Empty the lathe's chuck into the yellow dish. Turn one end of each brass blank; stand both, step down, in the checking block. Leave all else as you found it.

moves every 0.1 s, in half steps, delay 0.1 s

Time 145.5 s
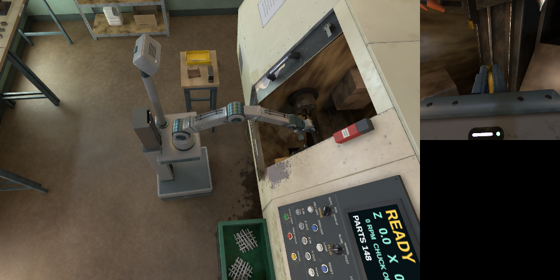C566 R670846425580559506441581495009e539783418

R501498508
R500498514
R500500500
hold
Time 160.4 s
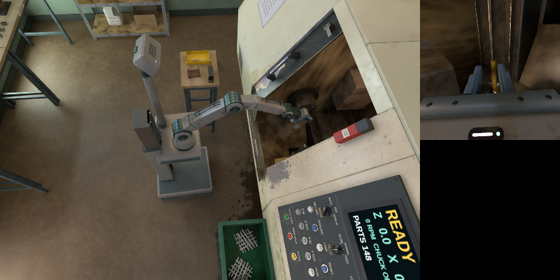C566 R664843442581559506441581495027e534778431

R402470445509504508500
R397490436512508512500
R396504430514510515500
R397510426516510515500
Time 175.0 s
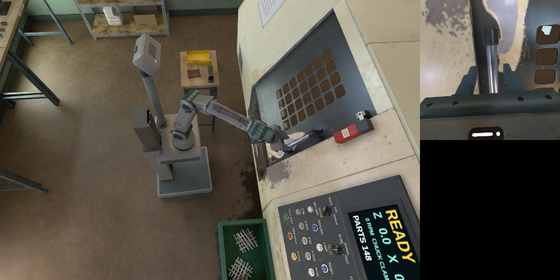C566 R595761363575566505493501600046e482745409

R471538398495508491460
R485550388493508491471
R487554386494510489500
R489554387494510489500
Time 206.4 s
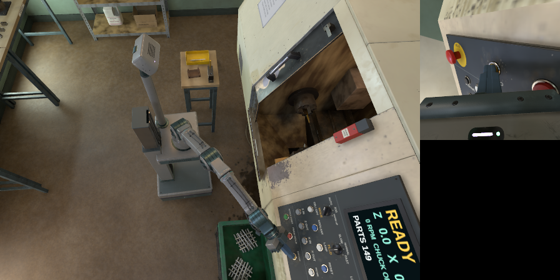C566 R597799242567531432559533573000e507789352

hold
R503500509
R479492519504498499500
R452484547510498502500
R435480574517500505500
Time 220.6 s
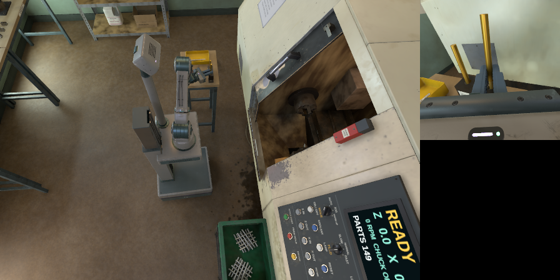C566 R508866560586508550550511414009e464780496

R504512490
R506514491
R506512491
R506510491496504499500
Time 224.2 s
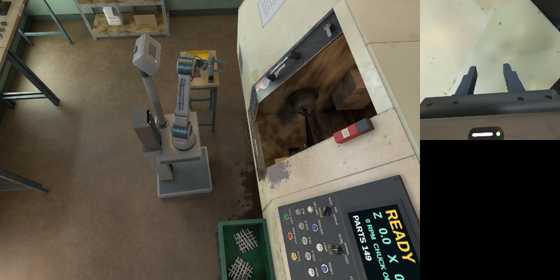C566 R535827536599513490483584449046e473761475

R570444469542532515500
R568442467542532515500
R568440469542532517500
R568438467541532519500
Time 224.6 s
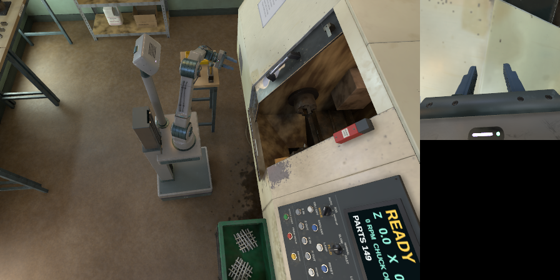C566 R549815530592530474465592483046e478757468

R568436467542532517500
R563434464542532515500
R559434461542532515500
R554432456544530514500
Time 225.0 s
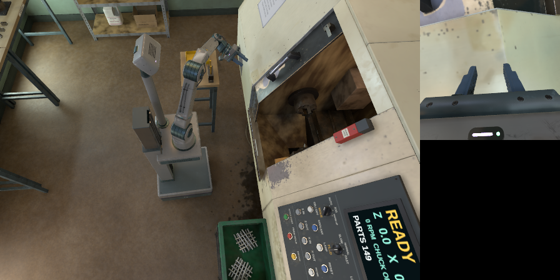C566 R563802523579551466453586520046e484756463

R549432451547528510500
R542432446550528506500
R536432443550526502500
R531432438549524498500
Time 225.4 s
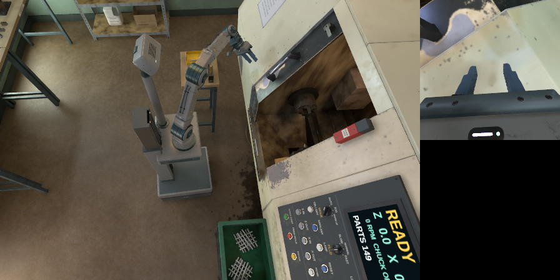C566 R572790514569566470454572553046e486753457

R523432435549524496500
R516434432550524494500
R512434429550522492500
R506436426551522488500
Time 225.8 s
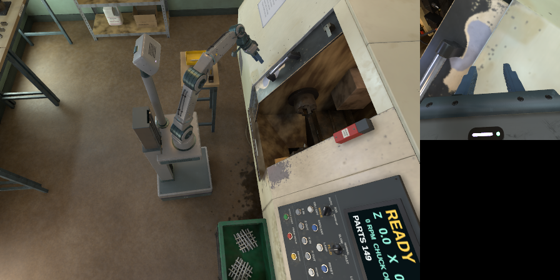C566 R578774499566574485469544584046e481747441

R503438423551522486500
R505444424547520486500
R514452431543518487500
R533474449534514490500
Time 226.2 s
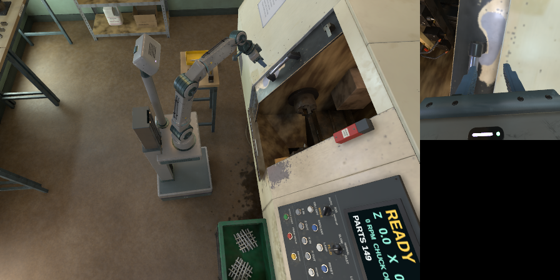C566 R579763486571571499484518597046e473744430

R552498468521510493500
R565518485511504496500
R567528499
R559528502
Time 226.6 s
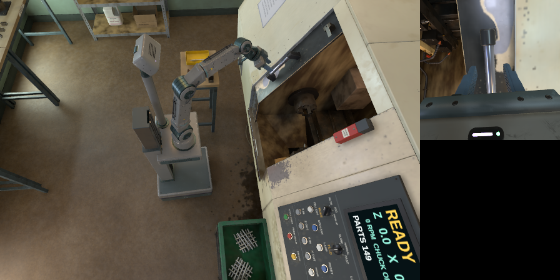C566 R590762478575566506492500600046e475744429

R546522504500500500460
R526512502500500500460
R508504501500500500460
R500500500
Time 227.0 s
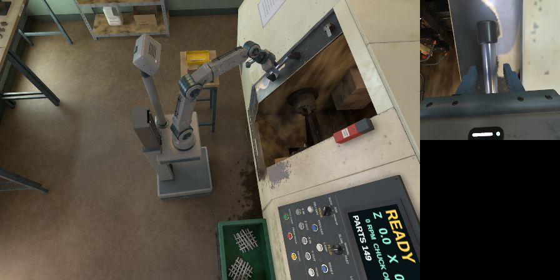C566 R598766479575566506492500600046e480745432

hold
hold
R500500500500500500461
hold
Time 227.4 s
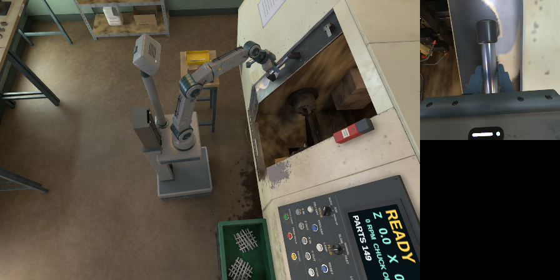C566 R598766479575566506492500600022e480745432

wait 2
R500500476
R502500450
R506500408
R509500364
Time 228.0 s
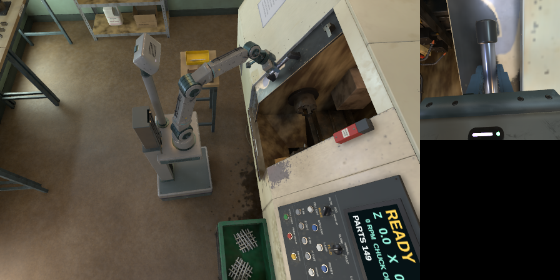C566 R598766478575566509490498599022e478744429

R511500325496506501500
R513500305
R514500299
R513500305
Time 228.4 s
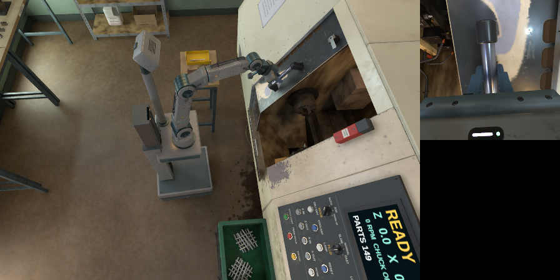C566 R600766453575566509490499599022e472743422

R510500319
R510500333
R509500351
R509500364
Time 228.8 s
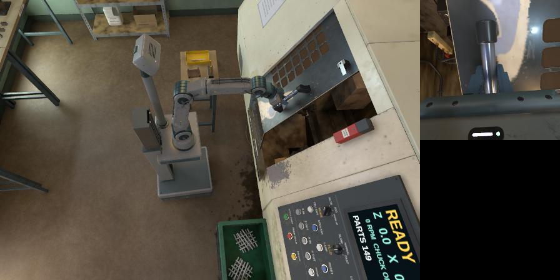C566 R603766418575566508491498600022e473743419

R508500359
R510500345496504499500
R510500347
R508500359
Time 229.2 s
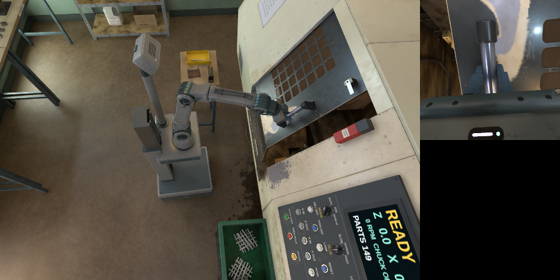C566 R605766396574566509489498599022e481745417

R507500388
R505500412
R504500428
R503500432
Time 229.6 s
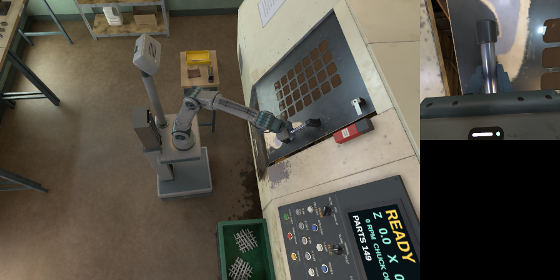C566 R606766378574566508490498600022e487746413

R502500440
R503500446
R503500456
R502500462
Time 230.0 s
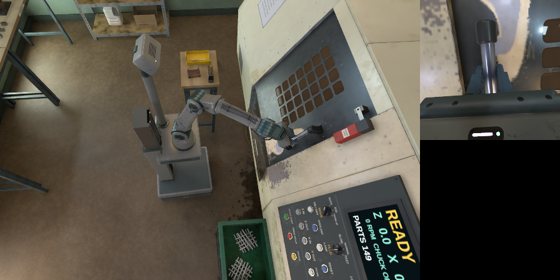C566 R607766369574566509490498600022e492748410

R502500462
R503500460
R503500458
R503500458
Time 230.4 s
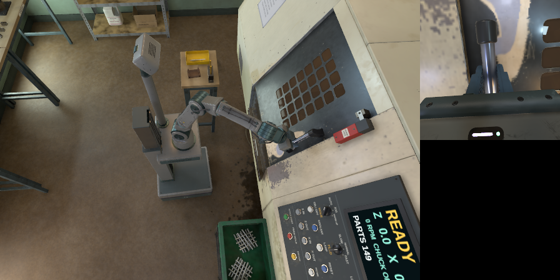C566 R607766366574566509490498600022e494749408

R502500462494504499500
R502500462
R502500462
R502500462
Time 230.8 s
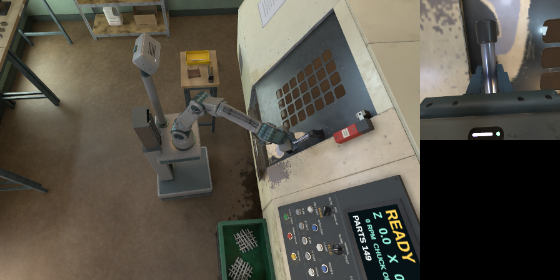C566 R607766366574566509490498599022e494749408

R502500464494506499524
R502500474
R502500500
R501500516
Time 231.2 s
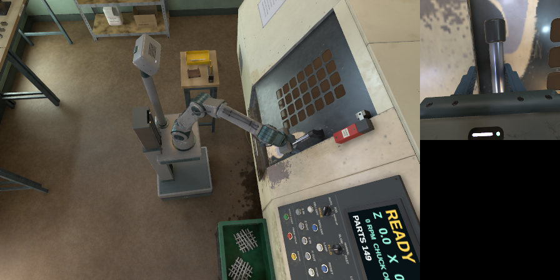C566 R607766363575566506492499600046e494749408

R499498516498500500500
R480490509
R457478503
R433470491
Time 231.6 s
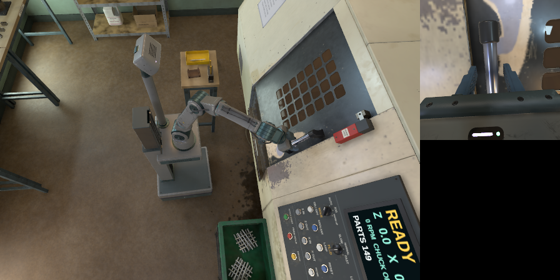C566 R604764365575566506492500600046e489747410

R421468474498504500500
R432484446496510501500
R451502421491516503460
R475526394489520502460
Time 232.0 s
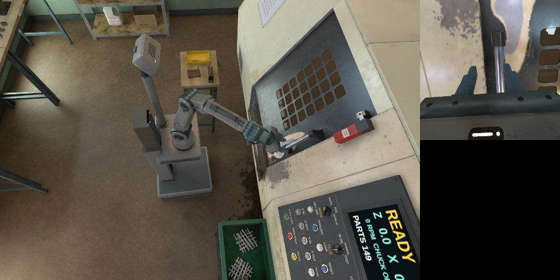C566 R590760355575566499498504600045e481745410

R488536380487524502460e533510483
R495540375487524502486
R496538380486524502500
R494540377486526502500
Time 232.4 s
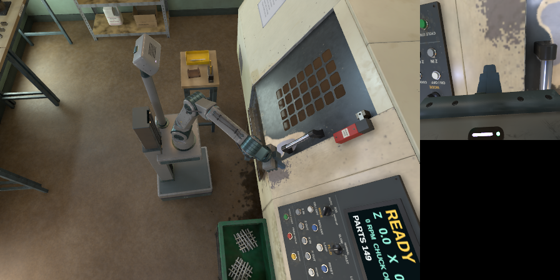C566 R589767333573567483513511599000e487747407

R492538377484524499500
R496538378484522497500
R494538379485520495500
R494536379485520493500
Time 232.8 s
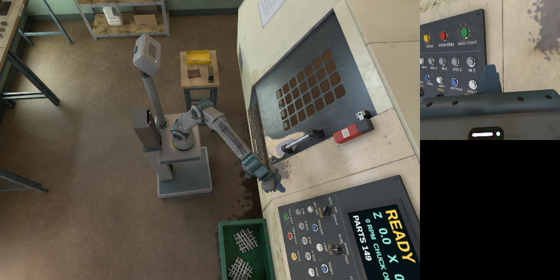C566 R588775308569563465529521593000e495751400

R494534379485518491500
R494534379486518489500
R492536379484516487500
R494534381482514485500
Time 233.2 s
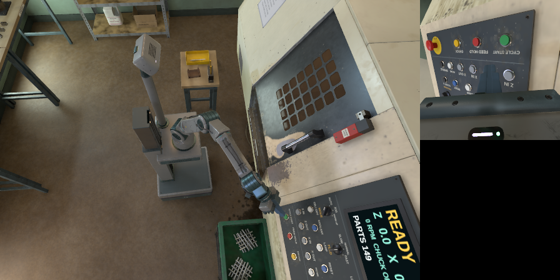C566 R587784279567553448544528585000e504760386

R494532381482514485500e520546432
R493532383485512483500e516552428
R496532390485510483500
R503528409486508485500
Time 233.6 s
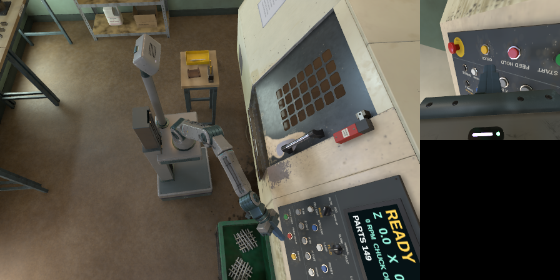C566 R585791254567539437554531578000e507770370

R513524433490504488500
R527520458493502493500
R533518473497502495500
R539518484
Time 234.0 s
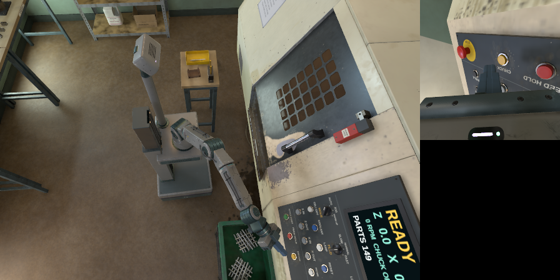C566 R589795243567532433558532575000e510781361

R539516488498500500500
R530514493
R523510498
R516504503
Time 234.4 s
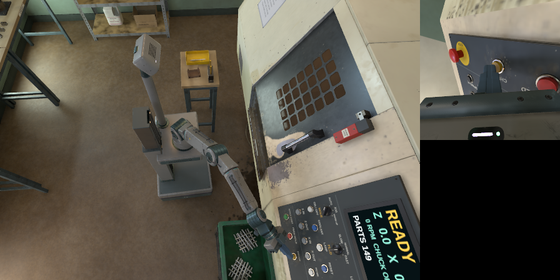C566 R596798241567531433559532574000e514788358

R514506502
R514506502
R516508503
R520510503
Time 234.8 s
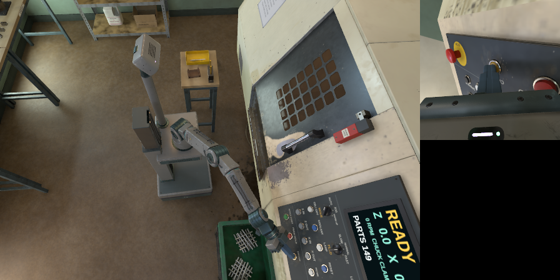C566 R597799242567531433559532574000e515790357

R522510502
R520512501
R522510502
hold
